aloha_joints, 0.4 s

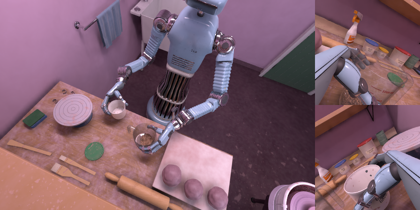R joints 1 12 14 115 41 -41 49, 551 -236 101, 47 81 -35, 87 -50 1, 92, tips 16 35 129, 24 144 128, 6 143 128, -11 140 122, -28 142 106. L joints 32 27 -31 91 31 -27 78, 636 -18 91, 8 -90 -43, -100 -8 0, 105, tips 16 -30 127, 25 -153 127, 6 -151 127, -11 -148 122, -28 -148 106. Torso joints 420. Camera 848 42 850, -49 -9 -87, -38 92 12
[0.566, 0.475, -0.536, 1.589, 0.539, -0.472, 1.359, 0.98, 0.016, -0.030, 0.127, 0.025, -0.153, 0.127, 0.006, -0.151, 0.127, -0.011, -0.148, 0.122, -0.028, -0.148, 0.106, 0.010, 0.218, 0.244, 2.008, 0.713, -0.713, 0.858, 0.85, 0.016, 0.035, 0.129, 0.024, 0.144, 0.128, 0.006, 0.143, 0.128, -0.011, 0.140, 0.122, -0.028, 0.142, 0.106, 0.420]

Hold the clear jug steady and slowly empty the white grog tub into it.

[0.565, 0.474, -0.535, 1.590, 0.539, -0.473, 1.360, 0.84, 0.017, -0.039, 0.128, 0.024, -0.147, 0.128, 0.006, -0.147, 0.127, -0.010, -0.146, 0.123, -0.027, -0.149, 0.106, -0.044, 0.236, 0.202, 1.919, 0.806, -0.585, 0.768, 0.71, 0.016, 0.041, 0.131, 0.024, 0.137, 0.130, 0.006, 0.140, 0.129, -0.011, 0.139, 0.123, -0.028, 0.142, 0.106, 0.420]
